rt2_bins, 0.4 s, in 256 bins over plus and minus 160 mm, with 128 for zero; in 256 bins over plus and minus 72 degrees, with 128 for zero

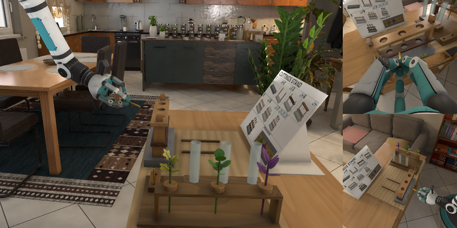R 633 350 174, 87 -22 -43, -48 -31 -82, 3, tips 0 -9 145, 8 -3 146, 6 8 146, -6 8 145, -8 -2 145. Base. Camera 816 -677 475, -1 95 -32, 100 2 2

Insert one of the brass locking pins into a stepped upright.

0 145 176 123 108 116 156 255 128 129 127 126 129 126 127 126 126 129 127 127 130 128 127 128 128 128
